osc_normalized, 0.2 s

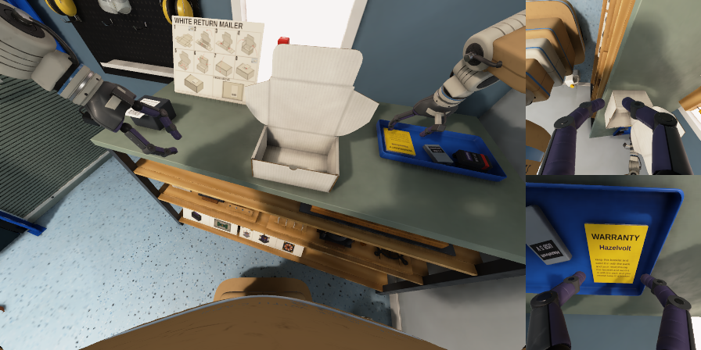R 595 -496 57, 33 -11 -94, 32 95 0, 82, tips 0 -50 146, 0 49 147. L 413 206 165, 14 -51 -85, 99 1 16, 25, tips 0 21 146, 0 -20 146. Base. Head 0 52. Camera 105 0 435, 62 0 -79, 0 -100 0

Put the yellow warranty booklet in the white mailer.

[-0.001, -0.007, -0.138, 0.000, 0.001, 0.007, -0.31, 0.000, 0.000, 0.000, 0.000, 0.000, 0.000, 0.000, 0.000, 0.000, 0.000, 0.000, 0.000, 0.60, 0.000, 0.000, 0.000, 0.000, 0.000, 0.000, 0.000, 0.000, 0.000, 0.000, 0.000]
